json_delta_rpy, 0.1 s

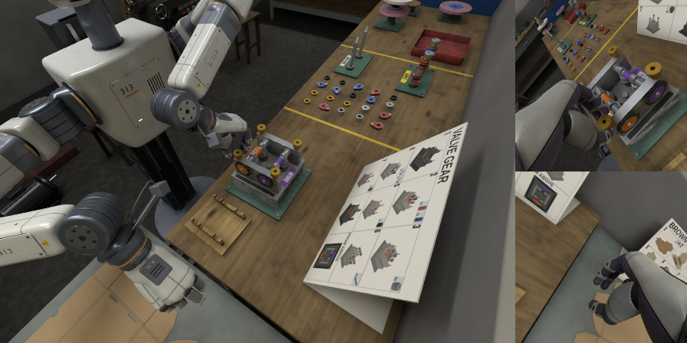R 563 -285 136, 0 0 -100, 100 5 0, 24, tips 15 27 124, 23 66 126, 7 67 125, -9 40 66, -21 39 59. L 437 23 166, 1 1 -100, -24 -97 -1, 21, tips 15 -27 125, 24 -64 126, 6 -62 126, -10 -40 66, -21 -39 60. Camera 765 -271 657, -40 44 -80, 80 60 -6

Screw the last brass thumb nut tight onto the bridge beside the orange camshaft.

{"right": {"position": {"x": 0.0, "y": -0.1, "z": 0.0}}, "left": {"position": {"x": 0.4, "y": 0.0, "z": 0.6}, "rotation": {"roll": 0.0, "pitch": -0.1, "yaw": -9.8}, "grip": 0.04, "thumb": {"thumb_x": 0.1, "thumb_y": -4.8, "thumb_z": -0.9}, "index": {"index_x": 0.4, "index_y": 2.6, "index_z": 0.0}, "middle": {"middle_x": 0.0, "middle_y": 2.4, "middle_z": -0.6}, "ring": {"ring_x": 0.1, "ring_y": -1.0, "ring_z": -1.4}, "little": {"little_x": -0.3, "little_y": 0.1, "little_z": -2.0}}}
